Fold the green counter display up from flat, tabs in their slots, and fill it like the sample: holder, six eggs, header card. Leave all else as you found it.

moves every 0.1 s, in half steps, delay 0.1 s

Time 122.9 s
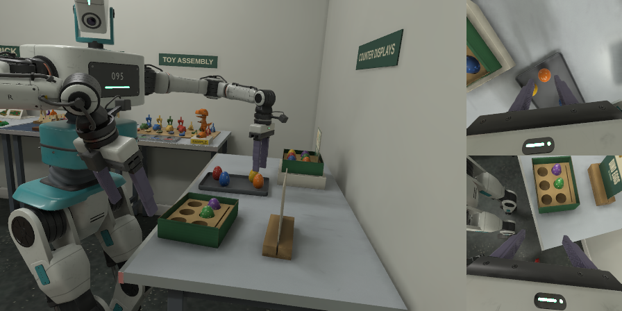C514 R449571419521591537587500450100e362509374 L528584552500600500451500413054e478512607

L498542500
L500546500
L500540498500500500481
L500526498
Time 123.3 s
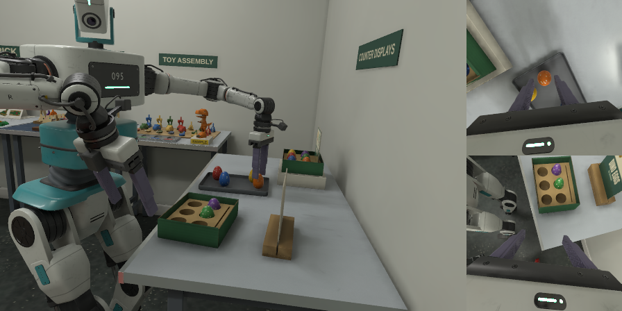C514 R449571419521591537587500450100e362509374 L528593552500600500451500413054e478515607

L500514500
hold
hold
hold
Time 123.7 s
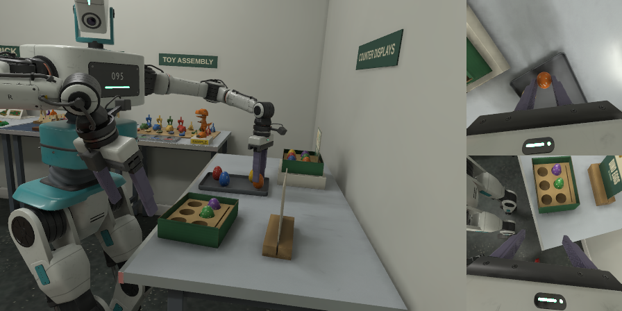C514 R449571419521591537587500450100e362509374 L528595552500600500451500413038e478516606

hold
L500500500500500500496
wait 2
L500462498
L498426492
L486418472
L474432448
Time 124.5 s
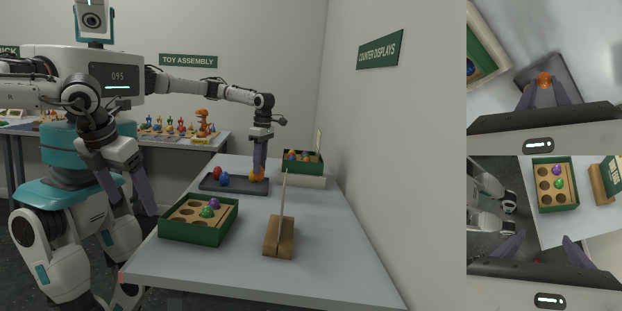C514 R449571419521591537587500450100e362509374 L528585550500600500451500413038e478514607

L466458426e522482468
L460482414
L458494408
L458498406
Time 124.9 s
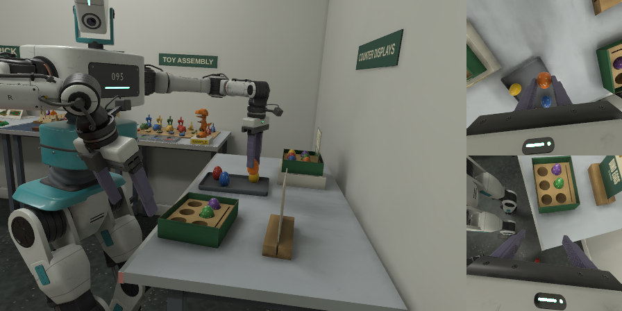C514 R449571419521591537587500450100e362509374 L519576530500600501451501413038e485510597

L458500406
L456500406
L456500406e522496430
L458500408
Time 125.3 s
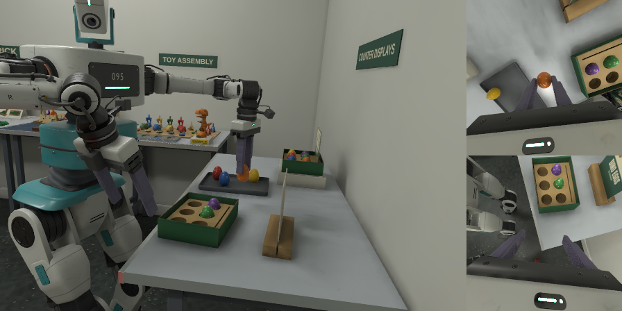C514 R449571419521591536587500450100e362509374 L510576512500600501451500413038e489512586

L458500406
L456500406498500500500
L456500406
L456500406
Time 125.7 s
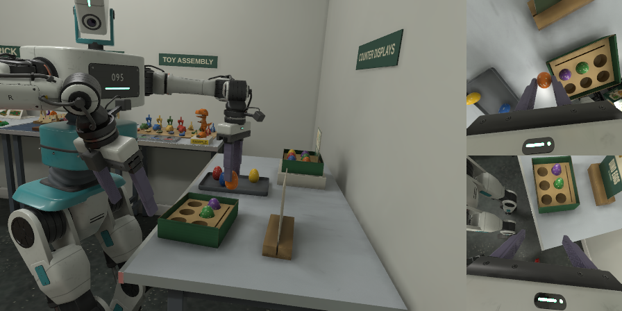C514 R449571419521591536587500450100e362510374 L501576491500600501451500413038e493511568

L458500406e494494414
L458500408
L456500408
L456500406
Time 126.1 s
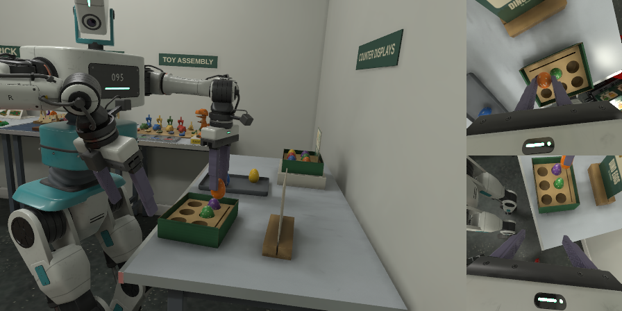C514 R449571419521591536587500450100e362510374 L490577467500600501451500413038e490511542

L460506410
L464512420
L476516448
L490518476
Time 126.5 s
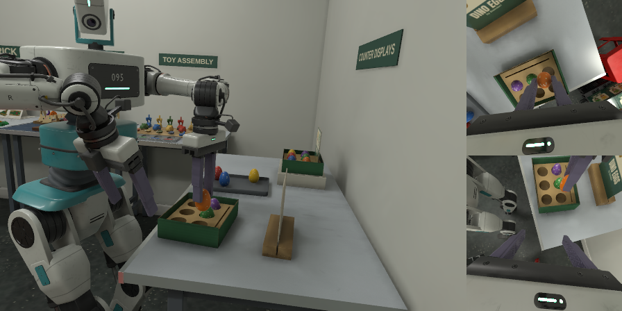C514 R449571419521591537587500450100e362510374 L482579451500600501451501413038e483513525

L498512494
L500504500
hold
hold
hold
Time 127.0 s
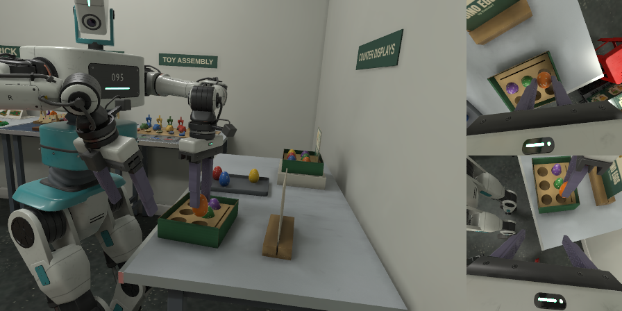C514 R449571419521591537587500450100e362510374 L482580450500600500451500413038e483514525

L500522500
L500546500e498516502
L500556500
L500550500
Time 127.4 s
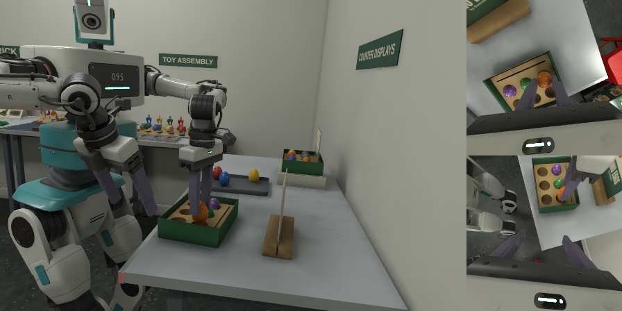C514 R449571419521591537587500450100e362509374 L482588450500600500451500413038e483517525

L500536502
L500520500500500500510
L500510500
hold
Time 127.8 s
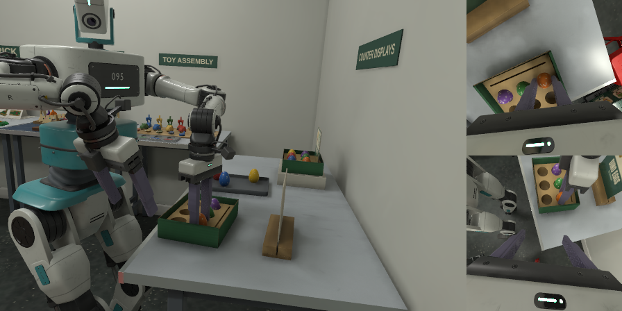C514 R449571419521591537587500450100e362509374 L482594450500600500451500413038e482520525

hold
hold
hold
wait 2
L500462502
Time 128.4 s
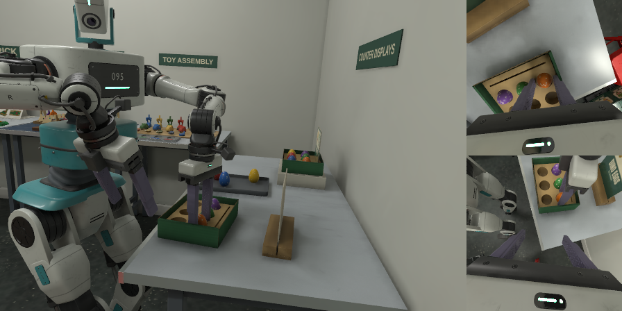C514 R449571419521591537587500450100e362509374 L482594450500600500451500413048e482520525

L504426508500500500506
L512426534500498500500
L522444562500494500500e532472562
L532468584500492500500e536478586
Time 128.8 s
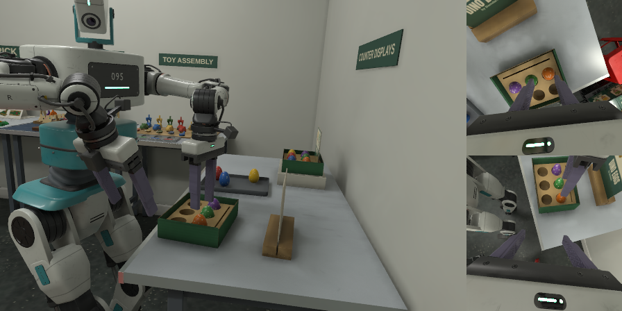C514 R449571419521591537587500450100e362509374 L484581455500600500452500412054e485515528

L534488594500494502500
L536498598500494502500
L536502600502494500500
L536502600502494500500
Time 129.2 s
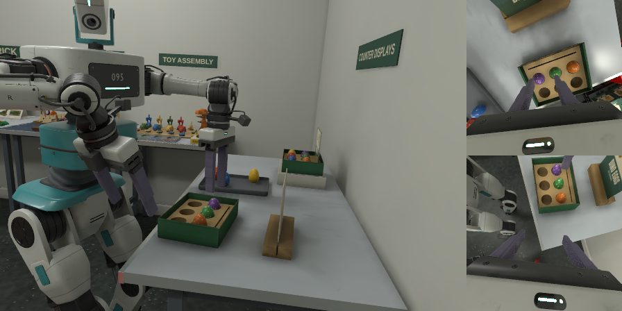C514 R449571419521591537587500450100e362509374 L492578476500600499457499410054e492512549

L536500598502494502500
L536500598502492502500e496496594
L536502598502492500500e490492592
L536500598502494500500e484494590
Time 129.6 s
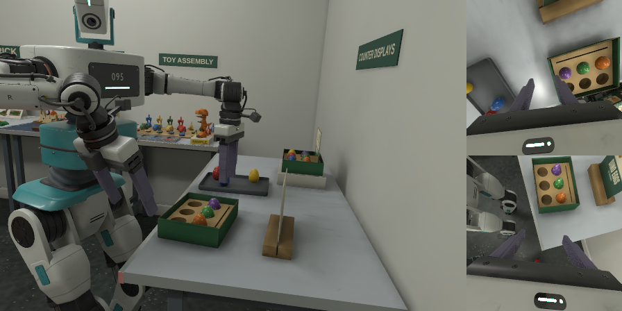C514 R449571419521591537587500450100e362509374 L499578498500600499462499408054e492513571

L536500598502494500500e480494582
L538500596502494500500
L538500598500494500500
L536500598500494500500
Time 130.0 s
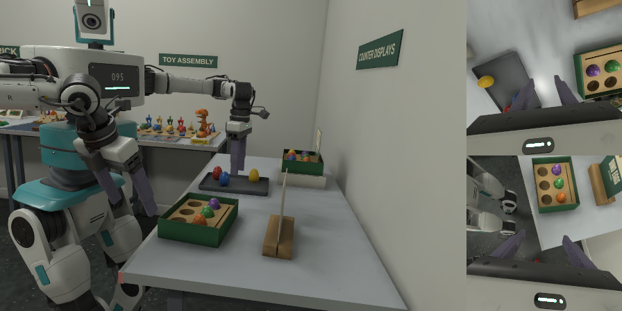C514 R449571419521591537587500450100e362509374 L509578523500600499467499406054e485511595

L536500598502494500500
L536500598502492500500
L536500598502492500500
L538500598500494500500e464490548
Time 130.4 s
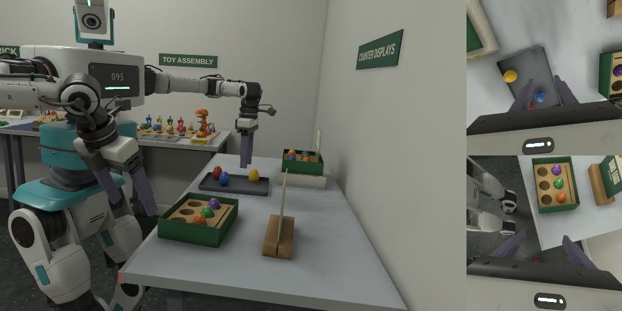C514 R449571419521591537587500450100e362509374 L516578545500600500472500404054e477511609

L536502596500494500500
L534512590
L530524578502498500500
L520528550502498500500
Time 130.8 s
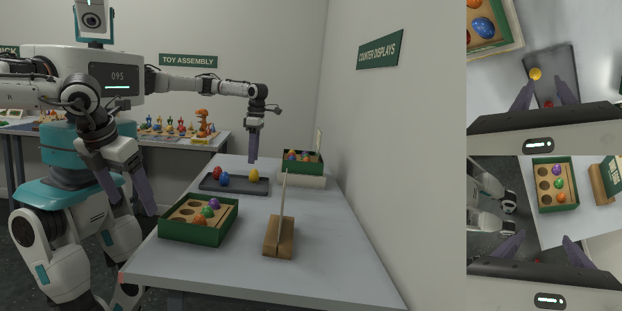C514 R449571419521591537587500450100e362509374 L524581565500600499475499403054e470510617

L508524524
L502514508
hold
hold
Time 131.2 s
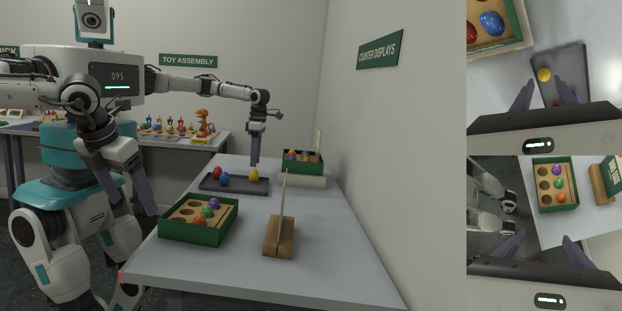C514 R449571419521591537587500450100e362509374 L525584568500600500475500403054e469511618

hold
hold
L502520500
L502542500
L500546500
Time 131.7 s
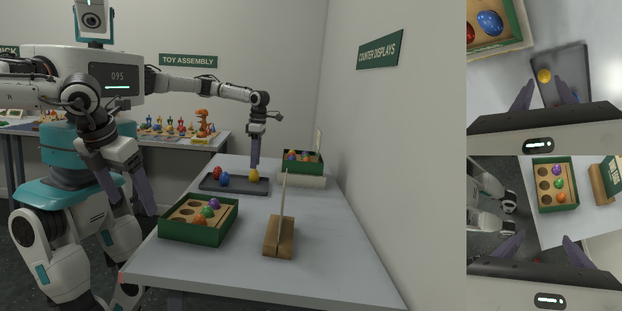C514 R449571419521591537587500450100e362509374 L525589568500600500475500403054e469512618

L500540500500500500481
L500526500
L500514500
hold
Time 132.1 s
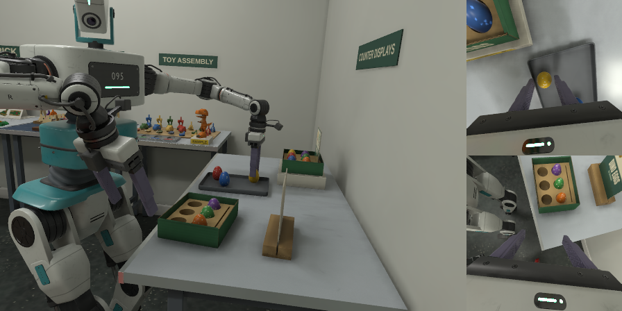C514 R449571419521591537587500450100e362509374 L525595568500600500475500403038e470514617

hold
hold
L500502500500500500497
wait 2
L498464500
L496430494
L486420474
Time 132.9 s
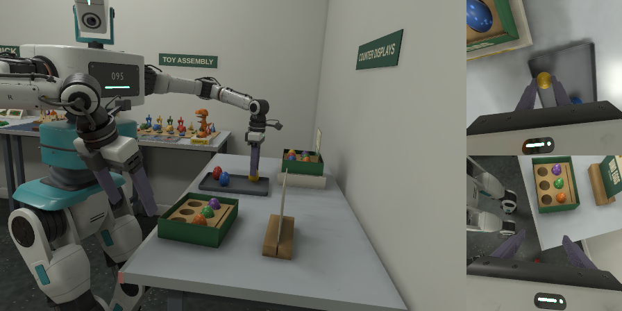C514 R449571419521591537587500450100e362509374 L525589568500600500476500403037e469512618

L472430452e508482494
L460456432e516484486
L452480420
L448494414
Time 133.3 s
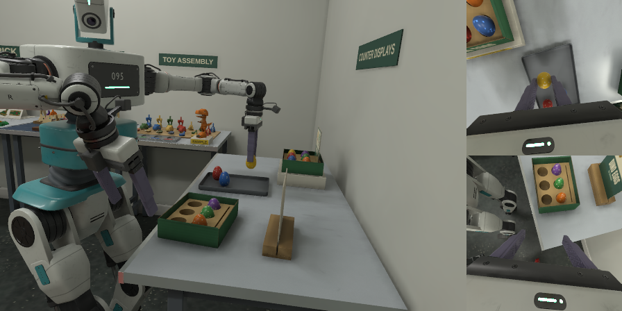C514 R449571419521591537587500450100e362509374 L518577556500600500475500403037e472510615

L448498412
L448500414
L448500414
L448500412
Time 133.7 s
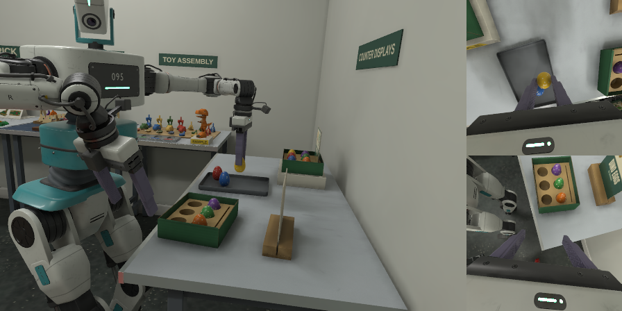C514 R449571419521591537587500450100e362509374 L508576539500600501475501403037e478510608

L448500412e536502436
L448502412e534500432
L448500412e532500424
L446500412e528504424
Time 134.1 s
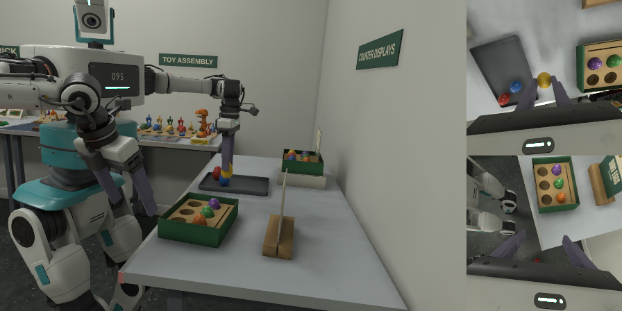C514 R449571419521591536587500450100e362509374 L495577517500600501476501403037e488511589

L448500414e524500416
L448500414
L448500414
L450504416
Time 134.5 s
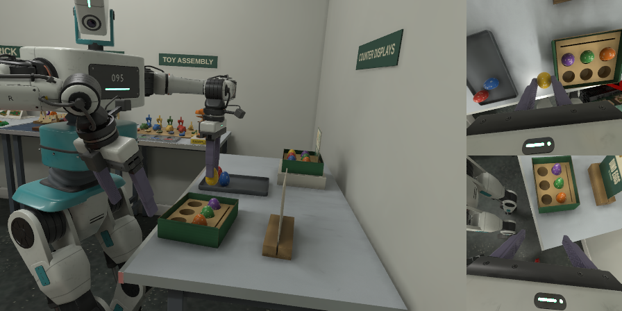C514 R449571419521591536587500450100e362510374 L483577497500600501475501403037e493512569

L456512426
L472518452
L488520478
L496512494
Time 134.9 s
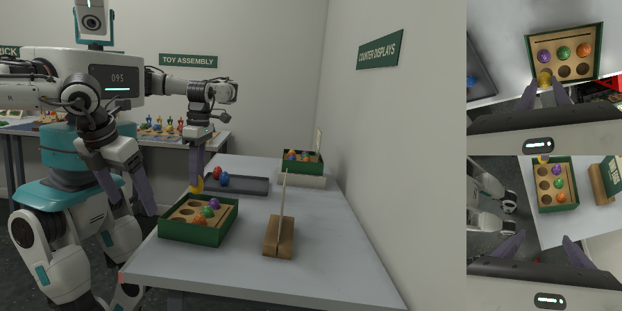C514 R449571419521591537587500450100e362510374 L475579484500600501476501403037e493513557

hold
hold
hold
hold
L500524500
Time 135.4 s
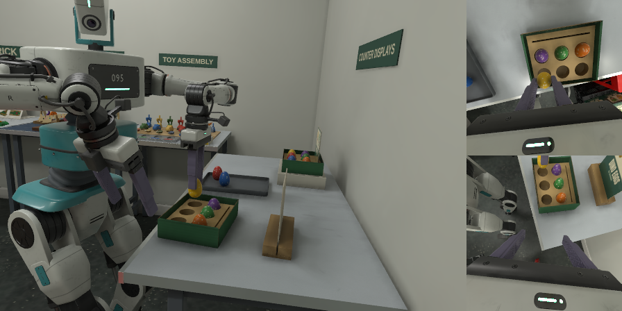C514 R449571419521591537587500450100e362510374 L475580484500600500475500403037e492514557

L500546500
L500554500
L500550498
L500536500
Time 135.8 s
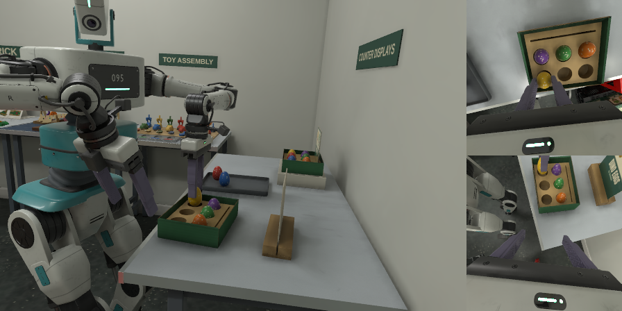C514 R449571419521591537587500450100e362510374 L475590484500600500475500403037e492520556

L500520500500500500510
L500508500
hold
L500500500
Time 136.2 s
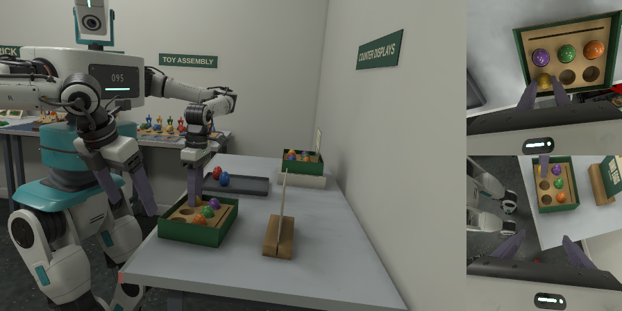C514 R449571419521591537587500450100e362510374 L475594483500600500476500403037e492522556

hold
hold
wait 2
L500464502
L502430508500500500506
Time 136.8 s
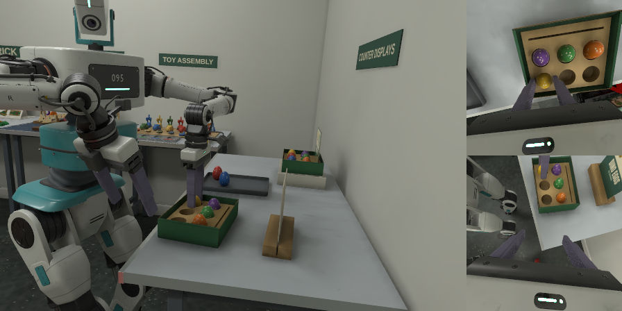C514 R449571419521591537587500450100e362510374 L475593484500600500475500403047e492520557

L506426534
L510442564500500500500e504464562
L514466584e498476586
Re500500498 L514488594e490492598
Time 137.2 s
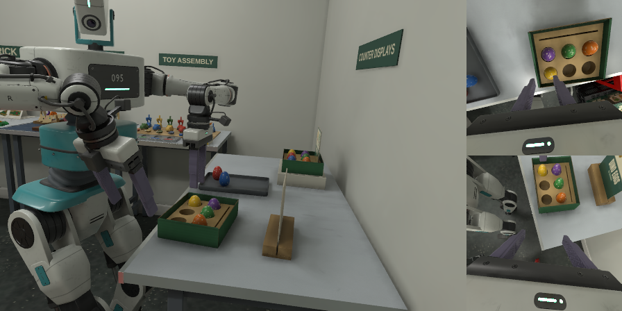C514 R449571419521591537587500450100e362510374 L476580491500600500475500403047e493514564

L514500600e482496606
L516500602
L516498602
L514502602
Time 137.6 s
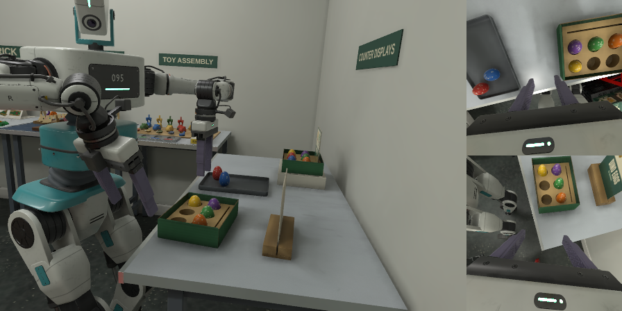C514 R449571419522591537587500450100e362510374 L480578516500600499475499403053e486512594

L516500600
L516500600
L516500602
L516500602
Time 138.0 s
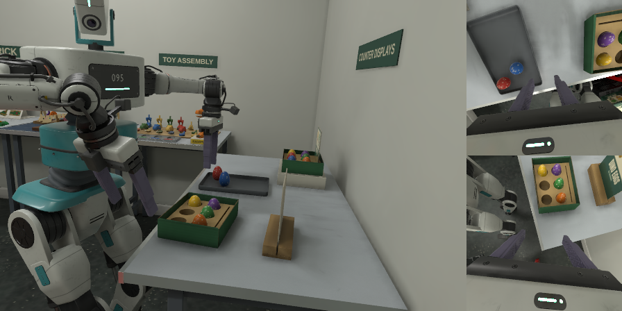C514 R449571419521591537587500450100e362510374 L483578536500600499475499403053e476512611

L516500600
L516504598
L516514592
L514522582
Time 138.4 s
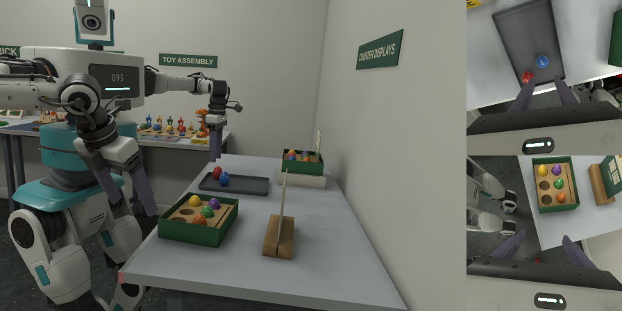C514 R449571419521591537587500450100e362510374 L486578558500600499475499403053e457510628

L508526552
L504524524
L500514508
L500504502
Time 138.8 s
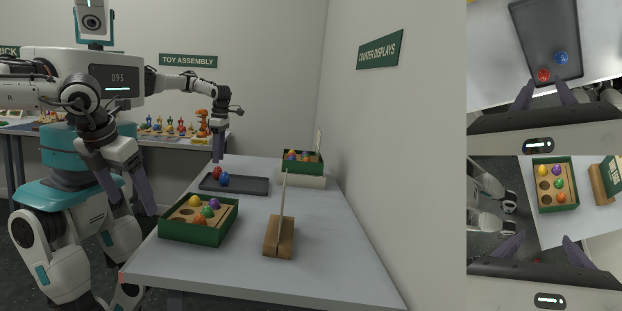C514 R449571419521591537587500450100e362510374 L488584571500600500475500403053e447508633

hold
hold
hold
L500520500
L500542500
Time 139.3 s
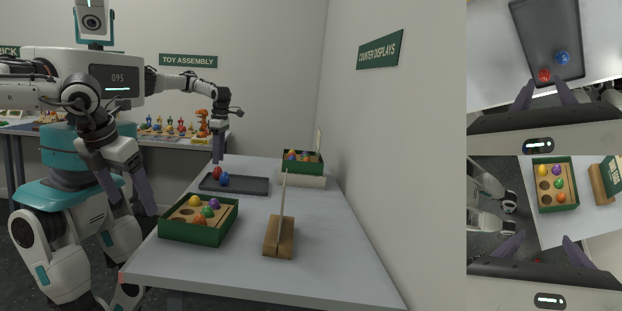C514 R449571419521591537587500450100e362510374 L488586571500600500475500403053e447508633

L500546500
L502540500500500500481
L502526500
L500512500
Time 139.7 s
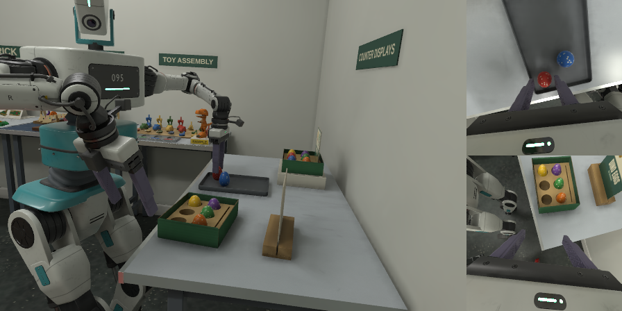C514 R449571419521591537587500450100e362510374 L488594571499600500475500403053e449509632

L500504500
hold
hold
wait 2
L500462498
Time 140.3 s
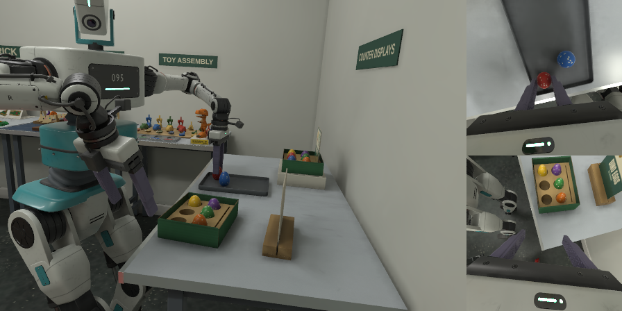C514 R449571419521591537587500450100e362510374 L488595571500600500475500403038e449509632

L498426490
L492418466
L490430440
L488458418
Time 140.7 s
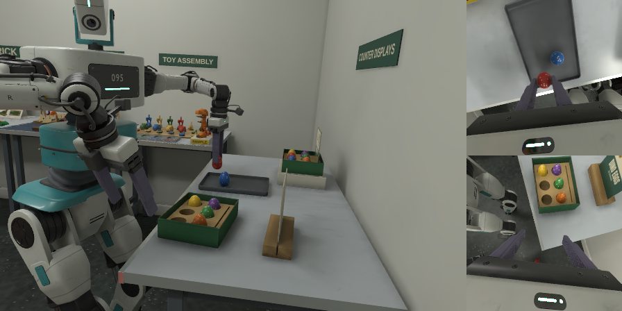C514 R449571419521591537587500450100e362510374 L487579564500600500475500403038e452509630

Re500500498 L484484402e584506444
Re500500498 L482496396e588502432
L482498396e584504424
L482500394e580506412
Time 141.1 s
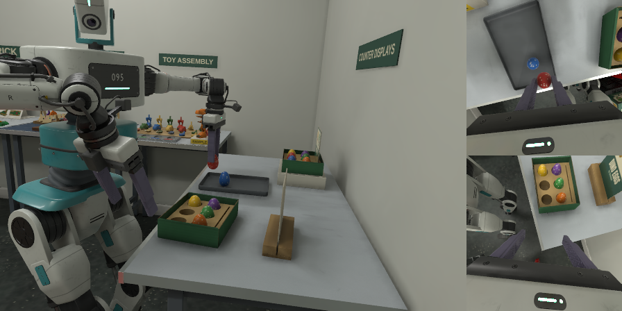C514 R449571419521591536587500450100e362510374 L484577544500600501475501403038e467510620

L482500394
L482500394
L482500396
L482500396
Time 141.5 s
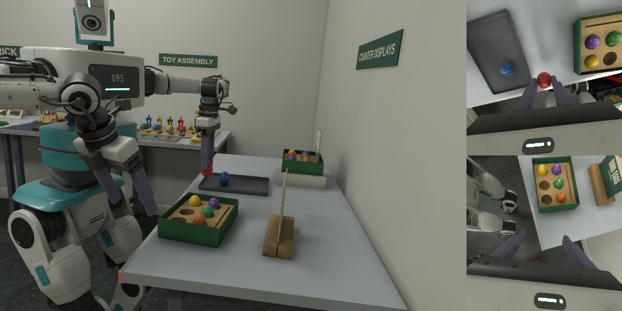C514 R449571419521591536587500450100e362510374 L480576521500600501475501403038e484512598

L482500394
L482500394e524498394
Re500500500 L480500396
L482498396
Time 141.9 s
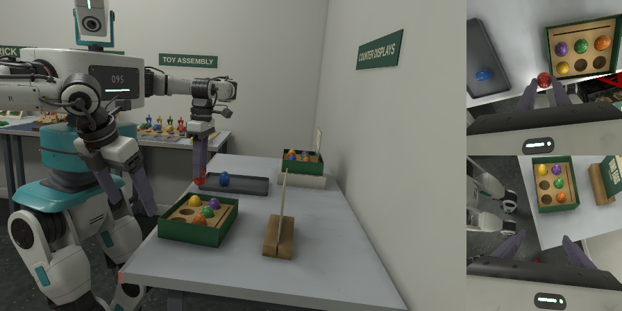C514 R449571419521591536587500450100e362511374 L476577497500600501476501403038e492512573

L484500396
L482508402
L484512410
L490516440
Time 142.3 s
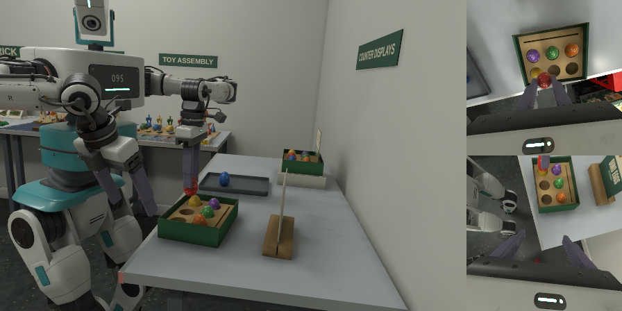C514 R449571419521591536587500450100e362510374 L472577474499600501476501403038e492512549

L496520472
L500514492
hold
hold
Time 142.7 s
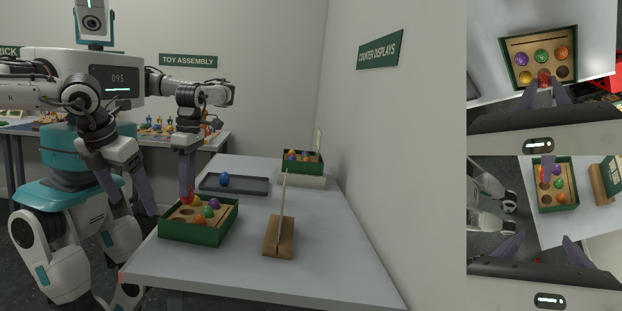C514 R449571419521591537587500450100e362510374 L471580468500600500475500403038e490514541

hold
hold
L502524500
L502546500
L500554500
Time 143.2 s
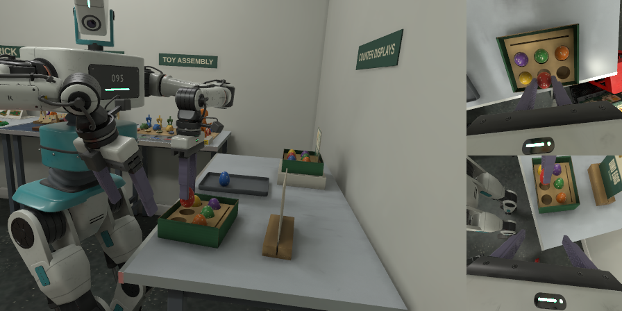C514 R449571419521591537587500450100e362510374 L471584468500600500475500403038e490515541

L500550500
L500536500
L500520500498500500510
hold
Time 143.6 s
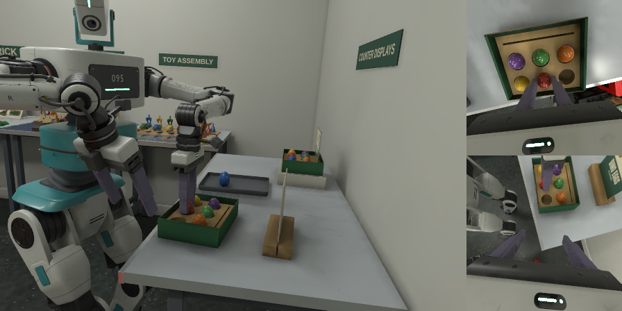C514 R449571419521591537587500450100e362510374 L471594468500600500475500403038e489521541

L500502500
hold
hold
hold
L500464502
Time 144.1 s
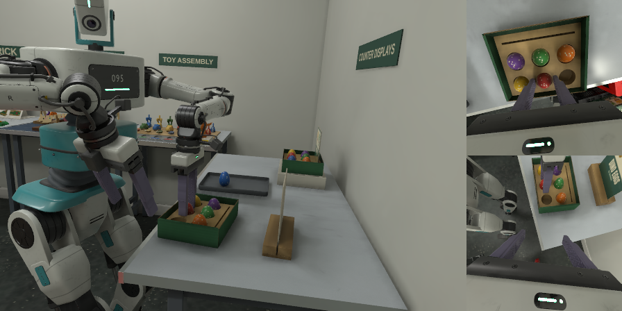C514 R449571419521591537587500450100e362510374 L471594468500600500475499403048e489522542

L502428508500500500506e506458502
L510426534e512456528
L518444562e516468560
L524468582
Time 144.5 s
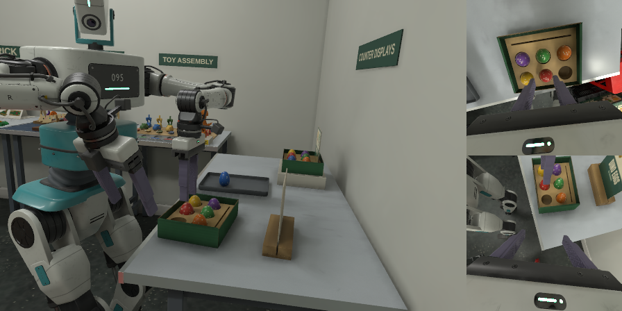C514 R449571419521591537587500450100e362510374 L472581474500600499475499403053e492514549

L528486594502500500500
L528498598
L530500598
L530500598
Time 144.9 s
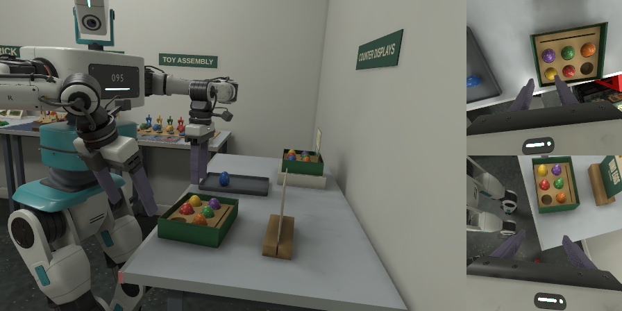C514 R449571419521591537587500450100e362510374 L478578492500600499475500403054e493513566

L528500598
L528502598e472494602
L530502596e466490596
L530500596e458494592
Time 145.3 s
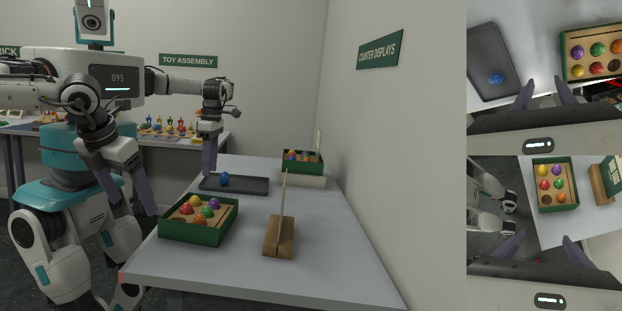C514 R449571419521591537587500450100e362510374 L484578514500600499475499403054e488513589

L528498598e450496590
L528500600e444490586
L528504596
L528512588
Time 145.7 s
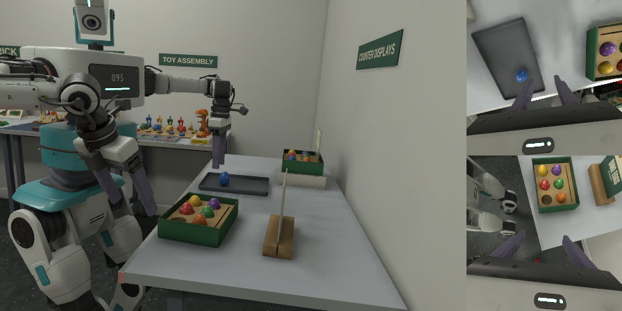C514 R449571419521591537587500450100e362510374 L491578539500600500475499403054e473511614

L524524578
L514528552
L508524522
L504512506
